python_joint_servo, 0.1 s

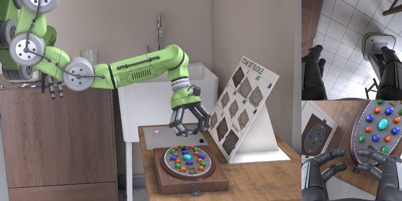R joints 20 -19 65 55 120 112 -62, 458 -438 74, 1 -42 -91, -100 -4 1, 23, tips 18 -20 130, 18 19 131, -18 19 130, -18 -19 130. L joints 49 -35 60 88 61 -150 102, 278 427 87, 0 0 -100, 0 -100 0, 126, tips 18 74 147, 18 -74 147, -18 -74 147, -18 74 147. Torso joints 779. Base. Camera -367 -1688 541, 46 86 -23, 87 -48 -4
right.servo_j([0.345, -0.332, 1.141, 0.964, 2.095, 1.958, -1.076])
right.gripper.move(0.023)
right.move_thumb(0.018, -0.020, 0.130)
right.move_index(0.018, 0.019, 0.131)
right.move_middle(-0.018, 0.019, 0.130)
right.move_ring(-0.018, -0.019, 0.130)
left.servo_j([0.860, -0.611, 1.047, 1.544, 1.073, -2.613, 1.784])
left.gripper.move(0.126)
left.move_thumb(0.018, 0.074, 0.147)
left.move_index(0.018, -0.074, 0.147)
left.move_middle(-0.018, -0.074, 0.147)
left.move_ring(-0.018, 0.074, 0.147)
torso.move(0.779)
base.move(0.000, 0.000, 0.000)

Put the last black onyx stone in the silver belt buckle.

right.servo_j([0.303, -0.334, 1.131, 0.981, 2.165, 1.880, -1.163])
right.gripper.move(0.022)
right.move_thumb(0.018, -0.019, 0.130)
right.move_middle(-0.018, 0.020, 0.131)
right.move_ring(-0.018, -0.020, 0.131)
left.servo_j([0.862, -0.611, 1.046, 1.545, 1.073, -2.612, 1.782])
